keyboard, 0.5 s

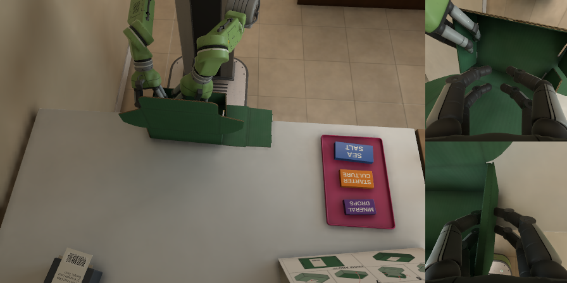R -215 1033 599, 7 79 -60, -100 9 1, 3, tips 19 -17 144, 18 2 144, -18 2 143, -18 -18 144. L -92 952 565, -34 93 -13, 94 35 6, 24, tips 18 24 145, 18 -15 144, -18 -15 144, -18 16 144. Base. Camera 1932, -1 90 43, 100 1 0

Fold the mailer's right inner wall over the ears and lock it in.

R> x3 L> a68 f14 s18 k4 e10 l2 z10 thumb 0 -2 0 index 0 -1 0 middle 0 -1 0 ring 0 1 0
